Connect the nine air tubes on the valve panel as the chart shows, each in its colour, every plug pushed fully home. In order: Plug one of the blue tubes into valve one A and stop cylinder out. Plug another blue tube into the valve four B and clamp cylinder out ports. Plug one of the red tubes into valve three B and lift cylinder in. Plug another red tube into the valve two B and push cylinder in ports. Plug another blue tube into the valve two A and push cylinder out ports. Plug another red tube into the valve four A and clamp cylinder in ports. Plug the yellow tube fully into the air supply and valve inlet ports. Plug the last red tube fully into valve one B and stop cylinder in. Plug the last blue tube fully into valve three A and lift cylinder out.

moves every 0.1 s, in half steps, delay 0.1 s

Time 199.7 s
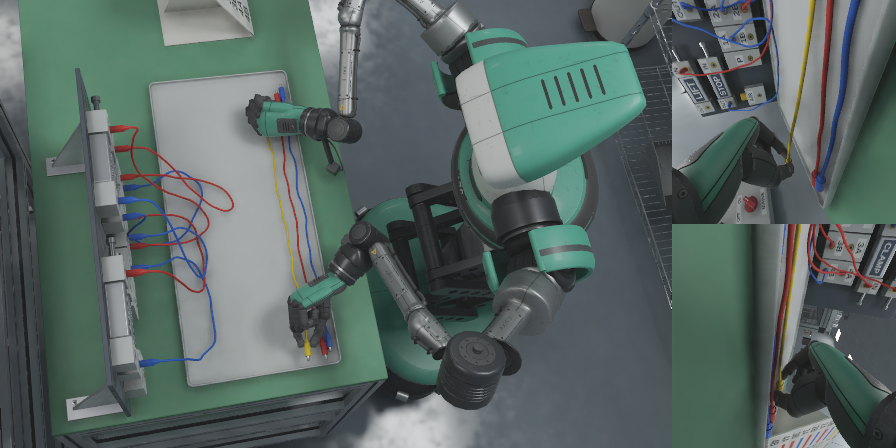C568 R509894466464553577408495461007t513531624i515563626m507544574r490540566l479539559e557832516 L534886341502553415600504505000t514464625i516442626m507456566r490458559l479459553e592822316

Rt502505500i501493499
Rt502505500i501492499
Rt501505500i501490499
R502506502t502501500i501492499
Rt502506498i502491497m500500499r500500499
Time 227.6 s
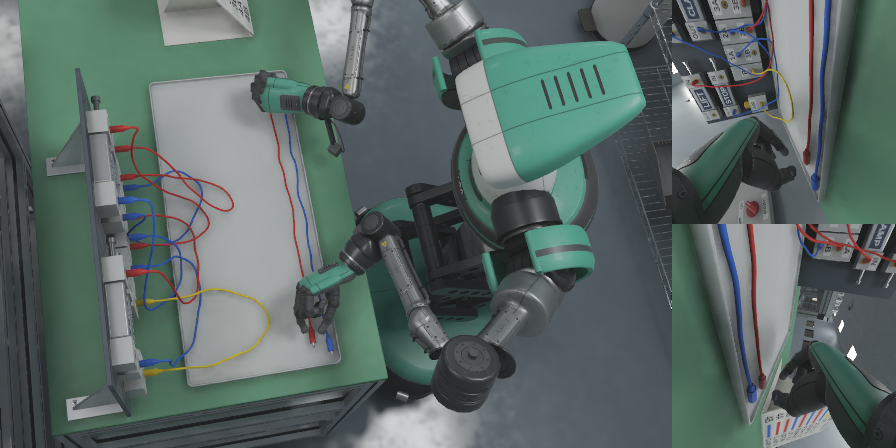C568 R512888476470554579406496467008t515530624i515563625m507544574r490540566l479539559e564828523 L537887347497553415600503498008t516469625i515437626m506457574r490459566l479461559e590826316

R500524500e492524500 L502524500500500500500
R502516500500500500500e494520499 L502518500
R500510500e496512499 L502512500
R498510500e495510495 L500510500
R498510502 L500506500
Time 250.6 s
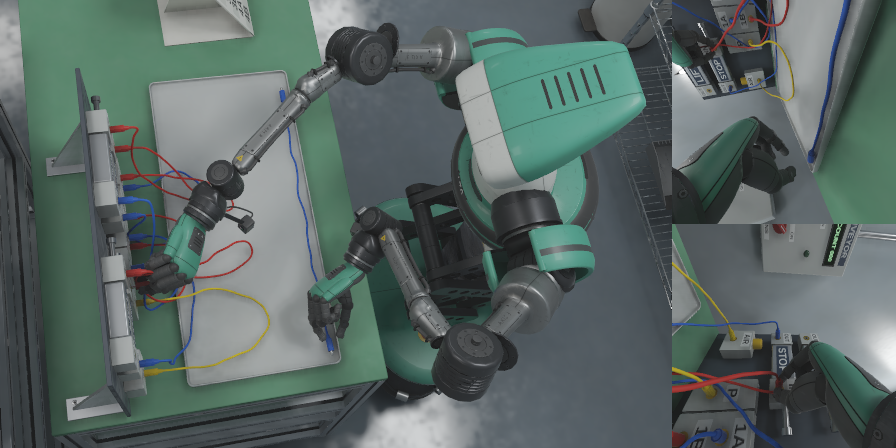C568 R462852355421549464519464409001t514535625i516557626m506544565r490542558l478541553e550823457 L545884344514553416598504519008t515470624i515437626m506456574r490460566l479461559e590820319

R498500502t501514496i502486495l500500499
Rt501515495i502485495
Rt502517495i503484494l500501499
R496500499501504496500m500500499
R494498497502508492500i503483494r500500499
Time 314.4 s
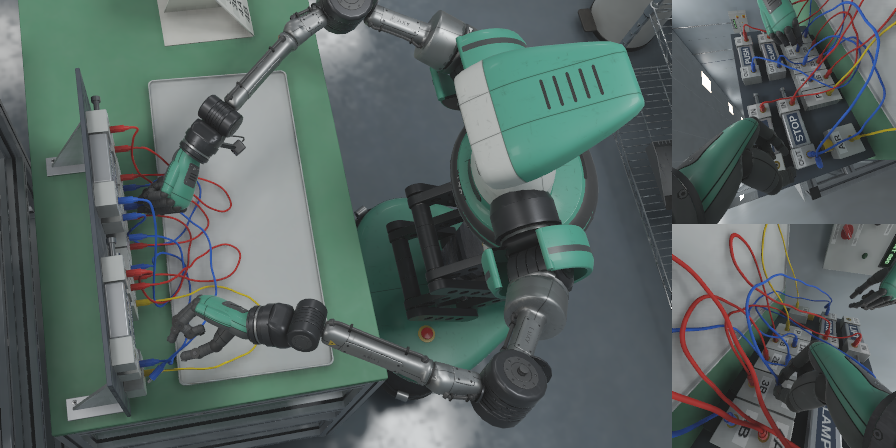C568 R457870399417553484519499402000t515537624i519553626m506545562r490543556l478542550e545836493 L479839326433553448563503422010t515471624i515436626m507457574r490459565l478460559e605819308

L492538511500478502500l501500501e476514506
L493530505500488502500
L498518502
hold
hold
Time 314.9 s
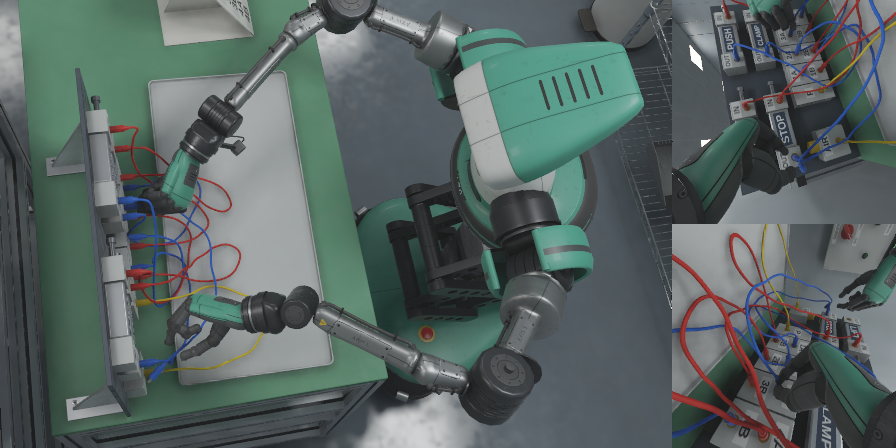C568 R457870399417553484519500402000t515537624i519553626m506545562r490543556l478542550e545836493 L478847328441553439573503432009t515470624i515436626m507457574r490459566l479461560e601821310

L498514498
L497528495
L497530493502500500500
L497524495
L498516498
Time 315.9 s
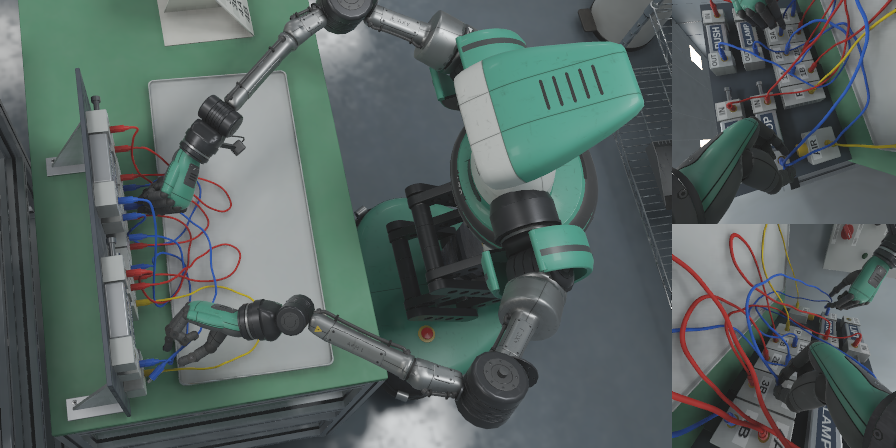C568 R457870399417553484519499402000t515537624i519553626m506545562r490543556l478542550e545836493 L476854327441553440573504432009t515470624i515436626m507457574r490459566l479461560e600824309

hold
Lt500496500i501505500
hold
Li501505500
Lt500497500i500505500
Lt500497500i500505500
Lt500497500i500506500
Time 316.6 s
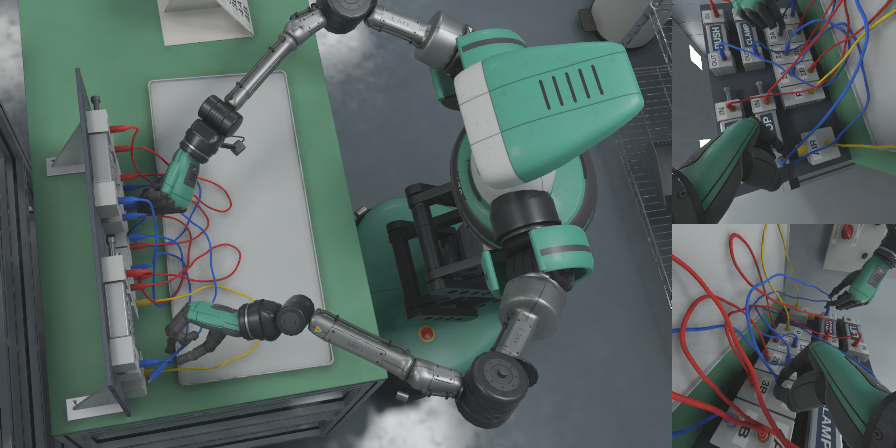C568 R457870399417553484519499402000t515537624i519553626m506545562r490543556l478542550e545836493 L476854327441553440573504432002t515466624i516442626m507457574r490459566l479461560e600824309

Lt500497500i501505499
Lt500497500i501505499
Lt500496500i501504499
Lt500496500i501504499
Lt500495500i501505499
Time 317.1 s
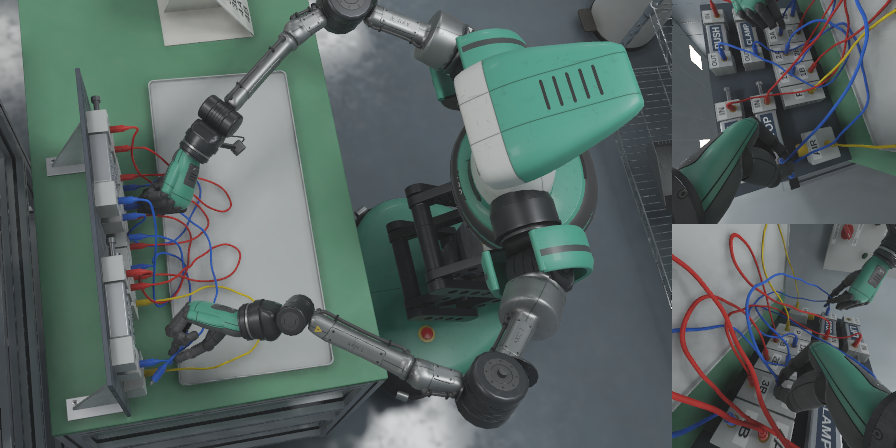C568 R457870399417553484519499402000t515537624i519553626m506545562r490543556l478542550e545836493 L476854327441553440573504432000t515462624i517448626m507457574r490459566l479461560e600824309

Lt500495500
Lt500493499
Lt500494498
Lt501489496i501510496m500500498r500500498l500500498
Lt501483494i502516494m500500497r500500497
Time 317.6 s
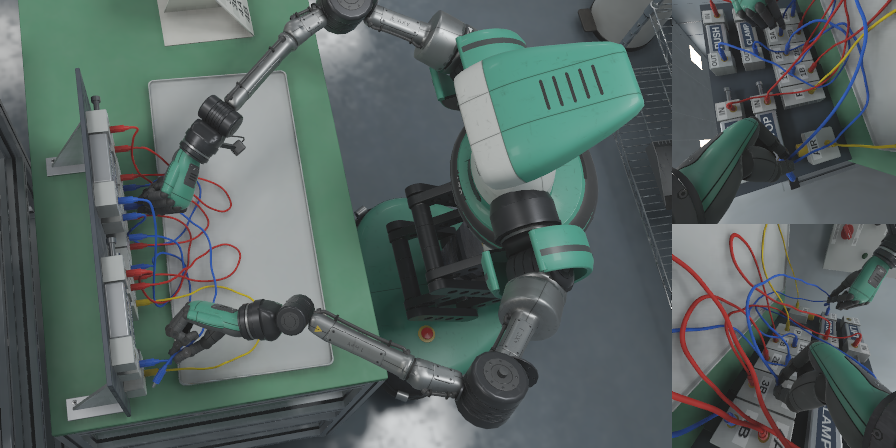C568 R457870399417553484519499402000t515537624i519553626m506545562r490543556l478542550e545836493 L476854327441553440573504432000t515461626i517448626m507457574r490459566l479461560e600824309

Lt501481493i502517493m500500497l500500497
Lt501480493i503516493m500500497r499500497
Lm500500497r499500497l501500498
Li500516493m500500497r500500497l501499498
Lm500500497r500500497l500499498
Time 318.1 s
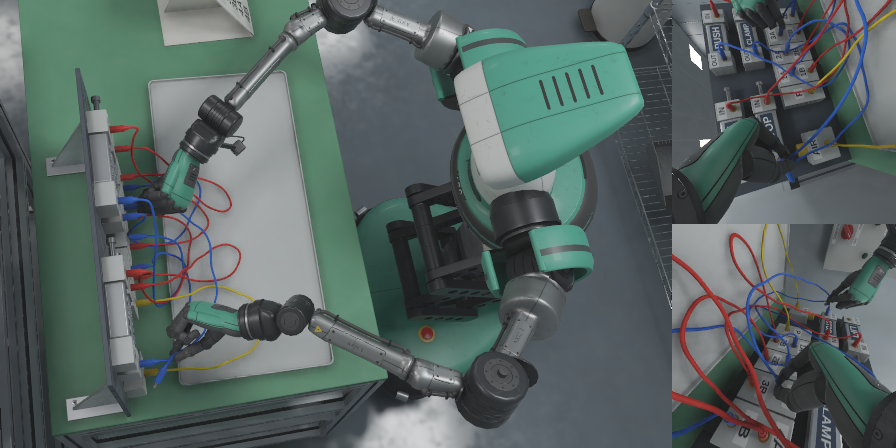C568 R457870399417553484519499402000t515537624i519553626m506545562r490543556l478542550e545836493 L476854327441553440573504432000t515459625i518450625m507457570r490459562l479460556e600824309

Lm500500497l500500498
Lm500500497r500499497l500500498
Lm500500497l500499498
Lr500499498l500499498
Lm500499498r500499498
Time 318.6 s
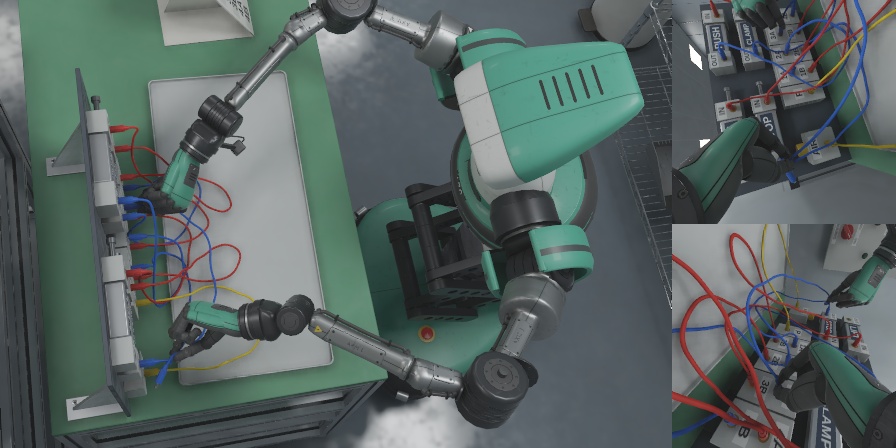C568 R457870399417553484519499402000t515537624i519553626m506545562r490543556l478542550e545836493 L476854327441553440573504432000t515460625i519450626m507457565r490459558l479459553e600824309

L502498500l500499499
L504494501m500499499r499499499
L508490502
L513488505
L520490510
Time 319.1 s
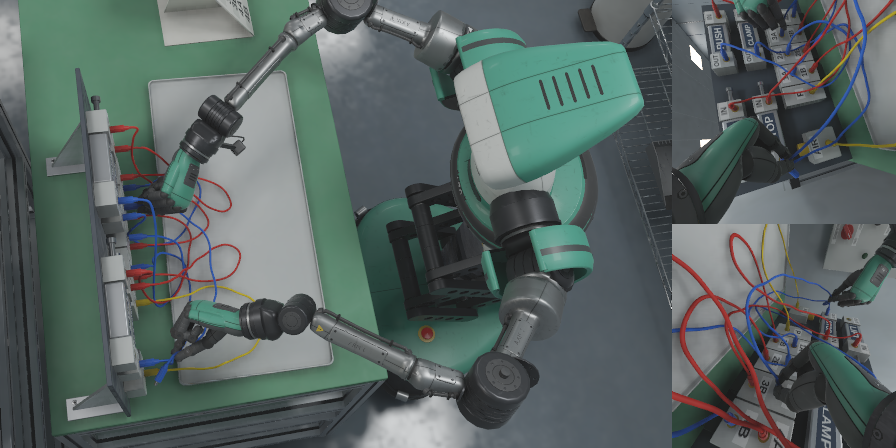C568 R457870399417553484519499402000t515537624i519553626m506545562r490543556l478542550e545836493 L477853327441553440573504432000t515460625i519450626m507455563r490458556l478458551e601824308

L529492516
L533496517
L533500517e518498491
L526504515e515494495
L515502509
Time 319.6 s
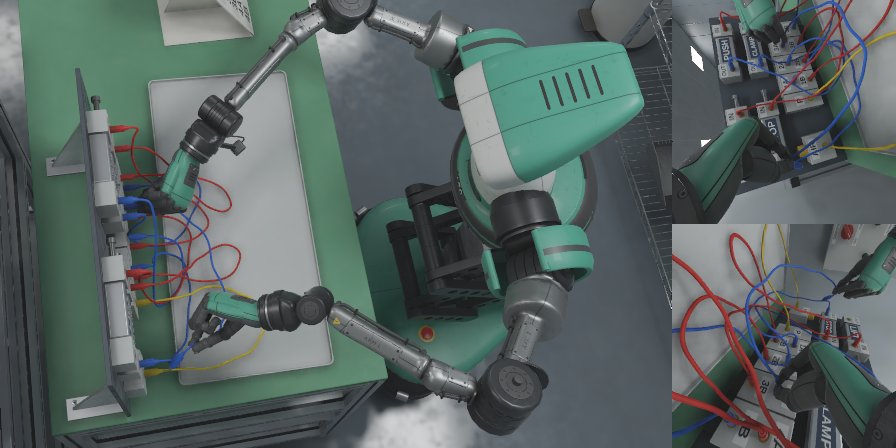C568 R457870399417553484519499402000t515537624i519553626m506545562r490543556l478542550e545836493 L485852331440553440573504432000t515460625i519450626m507455563r489458556l478458551e605824306

L506502503
L502500500
hold
hold
hold
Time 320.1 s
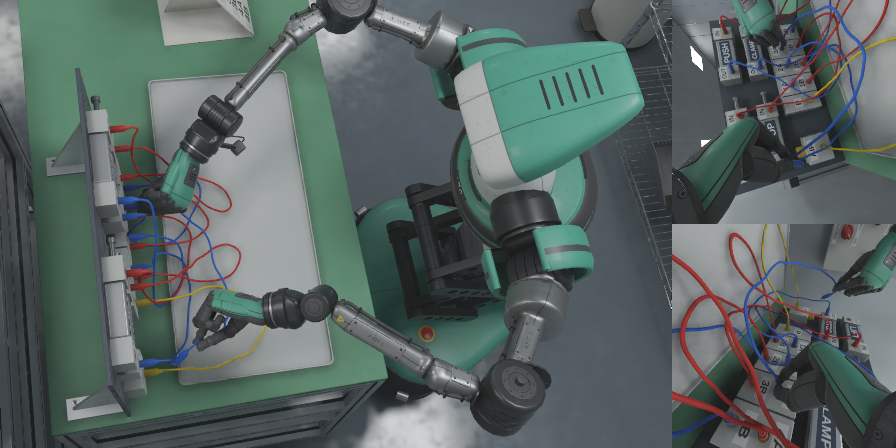C568 R457870399417553484519499402000t515537624i519553626m506545562r490543556l478542550e545836493 L486853331441553440573504432000t515460625i519450626m507455563r489458556l478458551e606823306

hold
L516498511500494500500
Rt501509497i500490496m500499503r500499502l500499501 L532500525500488500500i501516493
Rt500500499i498501498m500498507r500498506l501498505 L546502537500484500500t501483494
R506496501t500494500i498508499m500500508l501498508 L554504545500482500500
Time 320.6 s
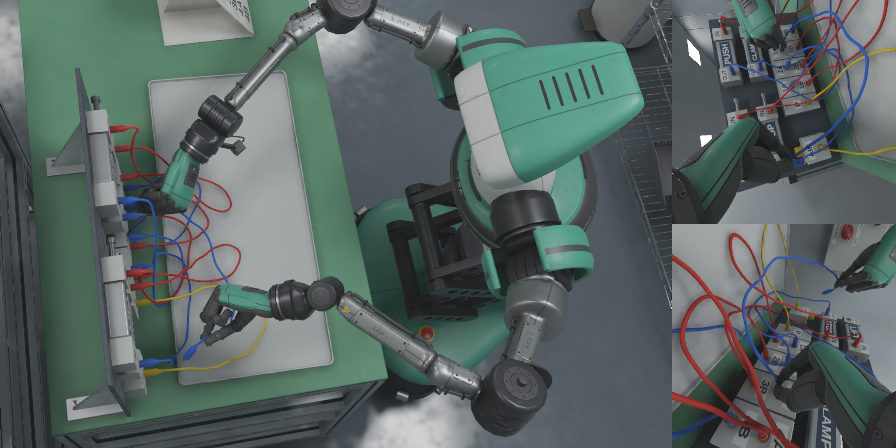C568 R457870399417553484519500402000t515537624i518554626m506544564r490542557l478541551e545836493 L490853335444553436577504436000t515460625i518450625m507455563r489458556l478458551e607823306

R522486504500502500500t500494500i498510499m500501507l501498506 L561506555500478500500
R538476512500504500500t500494500i498509500m500500505r500500502l500499504e520448522 L566508560498476500500e486472522
R557474521500508500500t500497500i499504500r500500502l500500502e532434535 L566512560498476500500
R570478530500514500500t500499500r500500502e534452547 L562514557500476500500
R581482536498522498500m500500501r500500502e530482557 L560518559500476500500i502515494
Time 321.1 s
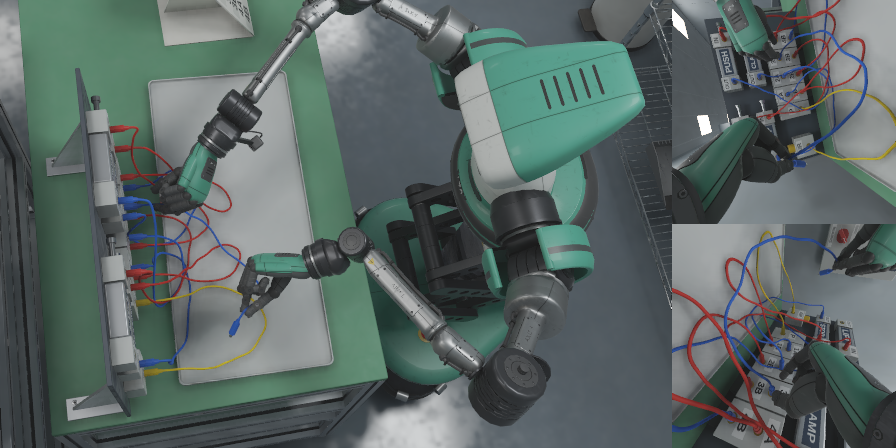C568 R466866402416553487515500401009t515530624i515564625m507544574r490540563l478539559e549827497 L506856349457553427588504452000t515459625i517449625m507455563r489458556l478458551e605818309

R585488547498528498500t500501500r500500502e530504567 L561524563500474498500
R576482562498532500500e532508565 L559528564500474498500
R565476574498536502500r500500501e535504560 L557532564500474498500
R551476583500536500500 L556542558498474498500
R540472589500534500500 L552550549498476498500
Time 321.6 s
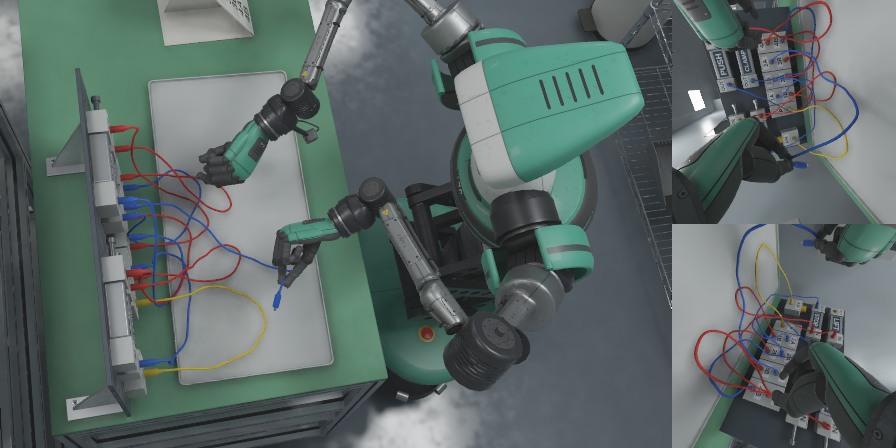C568 R486862418415552509488498401008t515530624i516564625m507544574r490540566l478539559e558826514 L522863364474553419596505472000t515460625i517449625m507455563r489458556l478458551e594812321

R529472593500534498500 L541562520500478498500
R522472596500534498500 L529566487500482500500
R518472597500534498500e543506543 L515558464500488500500e491518492
R515474599500534498500e543508541 L505542456
R513480598500536498500e538512536 L499526463500498498500
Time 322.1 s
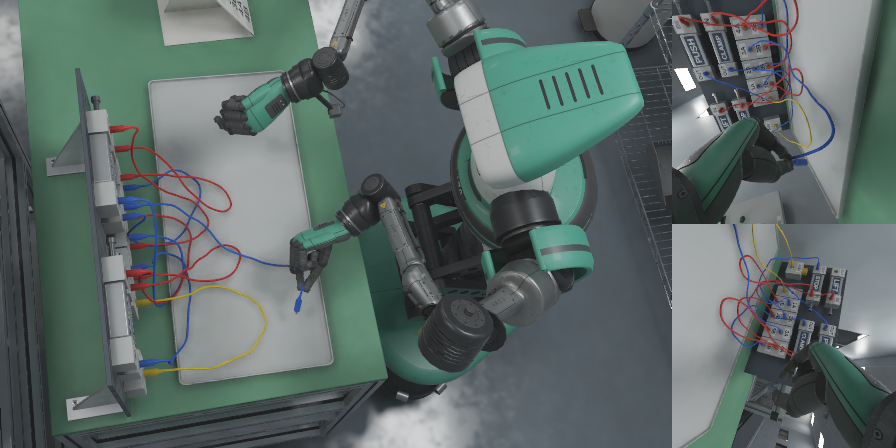C568 R492854443421552532460497408008t515531624i516564625m507544574r490540566l478539559e569828528 L531878364487553416599504488000t514460625i517449625m507455563r489458556l478458551e585815329

R511488598500536500500e535516531 L499518473
R507504587500536500500 L499510485
R507520571500534498500
R504530544502526498500 L500500498
R502532523502518498500
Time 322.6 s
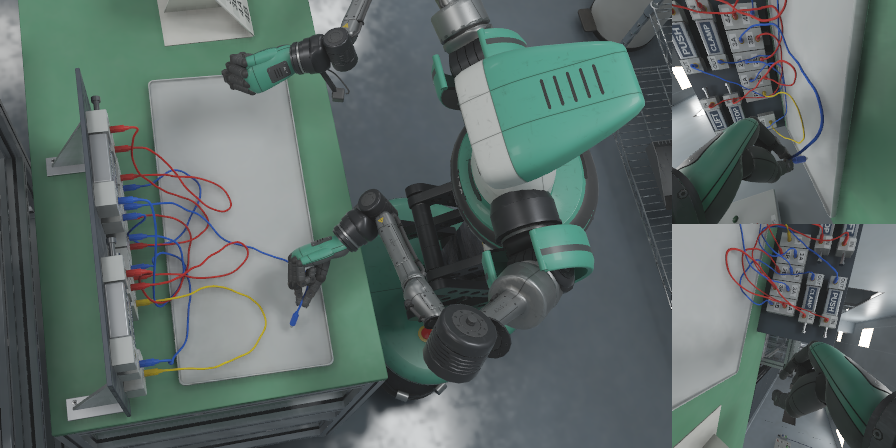C568 R495855466434553553435496424008t515531624i516564625m507544574r490540566l478539559e577833535 L531881359488553416599503488000t514460625i517449625m507455563r489458556l478458551e586817325

R500522508
R502510502500504498500
R502500500500502500500
R500498500
hold
